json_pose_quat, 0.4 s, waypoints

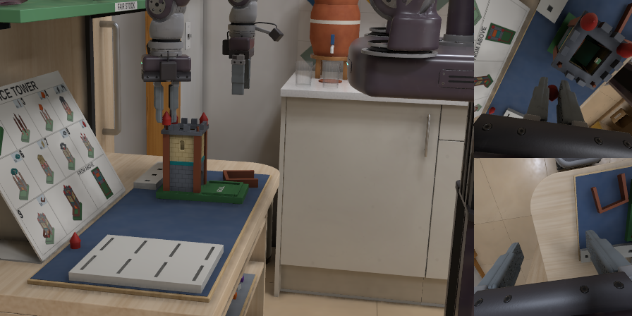R 419 -256 209, 0 0 -100, -3 100 0, 94. L 513 84 193, 0 0 -100, -92 -39 0, 17. Base. Camera 112 1452 467, 17 -95 -25, -98 -19 2
{"right": {"position": [0.419, -0.256, 0.209], "rotation": [0.002, 0.017, -1.000, 0.001], "gripper": 0.094}, "left": {"position": [0.513, 0.084, 0.193], "rotation": [0.002, -0.834, 0.552, 0.001], "gripper": 0.017}, "base": [0.000, 0.000, 0.000]}

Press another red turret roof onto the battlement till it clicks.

{"right": {"position": [0.420, -0.256, 0.209], "rotation": [0.002, 0.020, -1.000, 0.002]}, "left": {"position": [0.522, 0.048, 0.191], "rotation": [0.001, -0.844, 0.536, -0.001], "gripper": 0.000}, "base": [0.001, 0.000, 0.000]}
